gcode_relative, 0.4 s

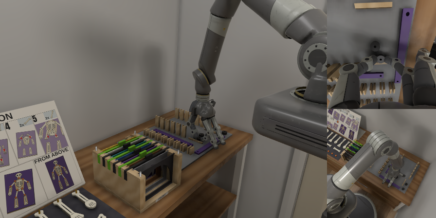R 539 -110 31, -3 0 -100, -100 -7 3, 17, tips 0 -24 175, 30 105 172, 0 17 177, -30 108 170. Base. Camera -159 740 559, 70 -62 -35, -65 -76 4

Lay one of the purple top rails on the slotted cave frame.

G91 G1 X6.5 Y-11.6 Z25.8 A0.0 B0.0 C0.0 S2.7
M100 (ring) 0.0 -5.9 2.3
